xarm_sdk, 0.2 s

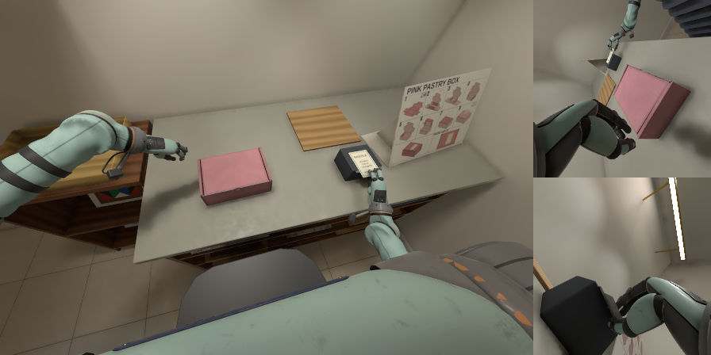R 343 -472 873, 81 -44 -38, 42 -1 91, 13, tips 13 26 105, 18 51 106, 3 52 105. L 501 156 961, 34 1 -94, -2 100 0, 8, tips 13 -29 104, 18 -50 106, 3 -50 106. Base. Head -14 53. Camera 106 -18 1397, 51 -15 -85, -25 -97 2
right.set_servo_cartesian([342.6, -471.9, 873.4, 112.9, 10.1, 65.6])
right.set_gripper_position(139)
right.move_thumb(13.0, 26.0, 104.9)
right.move_index(18.1, 51.3, 105.8)
right.move_middle(3.1, 52.2, 105.5)
left.set_servo_cartesian([501.4, 156.4, 961.2, -180.0, 19.6, -178.8])
left.set_gripper_position(89)
left.move_thumb(12.9, -29.1, 104.2)
left.move_index(18.1, -50.2, 105.8)
left.move_middle(3.3, -50.1, 105.5)
base.move(0.0, 0.0, 0.0)
head.move(-14.3, 53.2)

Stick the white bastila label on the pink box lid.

right.set_servo_cartesian([342.5, -471.8, 873.4, 112.9, 10.1, 65.6])
right.set_gripper_position(38)
right.move_thumb(13.0, 31.5, 104.9)
right.move_index(18.1, 46.7, 105.7)
right.move_middle(3.1, 46.7, 105.5)
left.set_servo_cartesian([501.3, 156.4, 961.3, -180.0, 19.6, -178.8])
left.set_gripper_position(96)
left.move_thumb(13.0, -29.0, 104.5)
left.move_index(18.1, -50.1, 105.8)
left.move_middle(3.3, -50.2, 105.6)
